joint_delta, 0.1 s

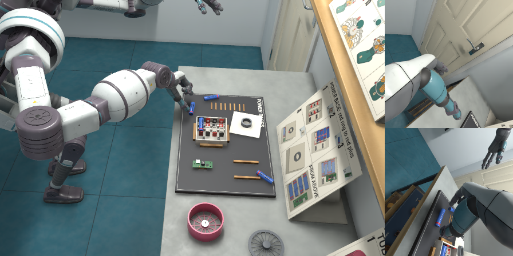R joints -26 102 58 128 80 -35 -33, 667 -284 72, 53 -13 -84, 24 97 0, 49, tips 22 10 153, 22 106 154, 8 55 93. L joints 92 32 -34 123 34 -98 132, 796 83 250, 55 -70 -46, -59 -72 37, 119, tips 21 14 152, 30 -130 154, 6 -130 154. Torso joints 279. Base. Camera 522 -1450 1131, 10 69 -72, 99 -10 4

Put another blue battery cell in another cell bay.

R497501497498497505500501t500499500i500500500m500500500 B500500500
